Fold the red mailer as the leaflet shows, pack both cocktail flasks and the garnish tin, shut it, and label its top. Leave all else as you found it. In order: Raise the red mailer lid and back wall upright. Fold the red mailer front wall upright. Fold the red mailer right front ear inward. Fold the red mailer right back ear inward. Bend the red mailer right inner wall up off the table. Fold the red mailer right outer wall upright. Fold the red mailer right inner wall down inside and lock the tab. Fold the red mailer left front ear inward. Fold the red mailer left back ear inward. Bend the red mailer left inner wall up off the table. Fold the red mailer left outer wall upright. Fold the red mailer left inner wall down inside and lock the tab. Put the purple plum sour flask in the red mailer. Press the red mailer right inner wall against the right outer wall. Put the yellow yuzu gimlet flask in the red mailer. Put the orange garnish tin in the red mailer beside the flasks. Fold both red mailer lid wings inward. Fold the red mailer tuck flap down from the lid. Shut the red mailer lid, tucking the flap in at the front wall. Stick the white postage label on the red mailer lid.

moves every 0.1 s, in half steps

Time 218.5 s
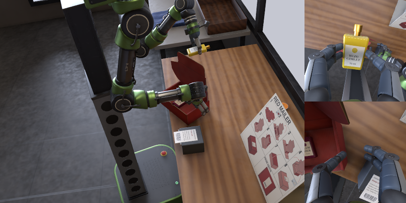C542 R523780535526595517557499418042t500470645i512529646m488529647e437712494 L529713575516599503517500402051t500532645i512465647m488463646e454715601

R424506561500494504500
R446504543
R470502524501498502500
hold
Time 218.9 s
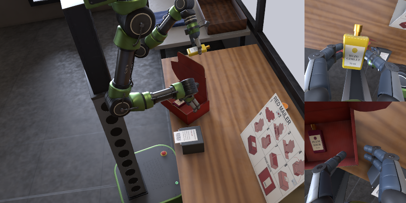C542 R514781542524596517559499419042t500470645i512529646m488529647e434710485 L529713575516599503517500402051t500532645i512465647m488463646e454715601

hold
hold
hold
R502524499503498501500t500505500i500495500m500495500
R506546499
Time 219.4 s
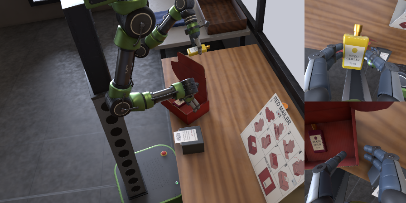C542 R514782542524596517559500419041t500470645i512528646m488528647e434710485 L529713575516599503517500402051t500532645i512465647m488463646e454715601

R507560500504498502500i500495500m500495500
R504556500t500505500i500495500m500495500
R502554499t500505500i500495500m500495500
R497548499i500495500m500495500
